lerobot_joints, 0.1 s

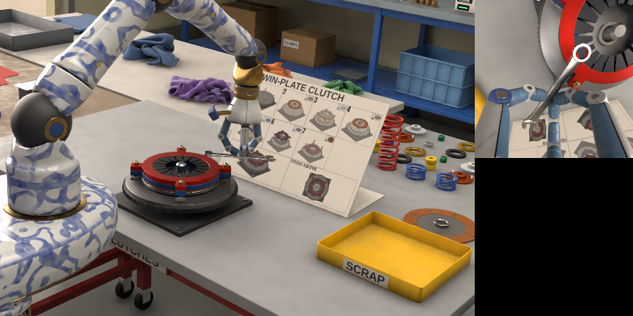R joints 5 42 -2 85 2 56 -54, 573 -59 146, -6 1 -100, 69 73 -3, 8, tips 0 -19 133, 7 4 133, -7 4 133. Torso joints 594. Base. Camera -721 -1141 822, 71 60 -37, 66 -75 6
{"j1.pos": 5.3, "j2.pos": 41.5, "j3.pos": -2.0, "j4.pos": 85.3, "j5.pos": 1.7, "j6.pos": 56.5, "j7.pos": -54.5, "grip.pos": 5, "thumb_x.pos": 0.0, "thumb_y.pos": -19.3, "thumb_z.pos": 132.9, "index_x.pos": 6.7, "index_y.pos": 4.5, "index_z.pos": 132.8, "middle_x.pos": -6.9, "middle_y.pos": 4.2, "middle_z.pos": 132.8, "t1.pos": 593.8, "forward.pos": 0.0, "left.pos": 0.0, "turn_left.pos": 0.0}

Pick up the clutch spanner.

{"j1.pos": 1.3, "j2.pos": 39.7, "j3.pos": -5.2, "j4.pos": 88.8, "j5.pos": 6.4, "j6.pos": 56.4, "j7.pos": -37.0, "grip.pos": 0, "thumb_x.pos": 0.0, "thumb_y.pos": -14.8, "thumb_z.pos": 130.4, "index_x.pos": 1.9, "index_y.pos": 1.4, "index_z.pos": 129.3, "middle_x.pos": -1.9, "middle_y.pos": 1.1, "middle_z.pos": 129.3, "t1.pos": 593.8, "forward.pos": 0.0, "left.pos": 0.1, "turn_left.pos": 0.0}
